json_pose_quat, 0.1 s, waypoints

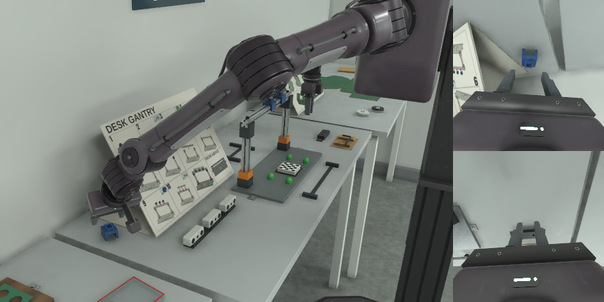R 399 -473 872, 0 0 -100, 0 -100 0, 24. L 592 486 839, 55 -32 -77, 51 86 0, 56. Base. Camera -75 1174 1399, 42 -82 -39, -89 -46 2
{"right": {"position": [0.399, -0.473, 0.872], "rotation": [0.000, 1.000, 0.002, 0.000], "gripper": 0.024}, "left": {"position": [0.592, 0.486, 0.839], "rotation": [0.329, 0.247, 0.907, -0.088], "gripper": 0.056}, "base": [0.000, 0.000, 0.000]}

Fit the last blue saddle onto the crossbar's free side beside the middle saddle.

{"right": {"rotation": [0.001, 1.000, 0.001, 0.001]}, "left": {"position": [0.591, 0.486, 0.810], "rotation": [0.329, 0.246, 0.907, -0.087]}}
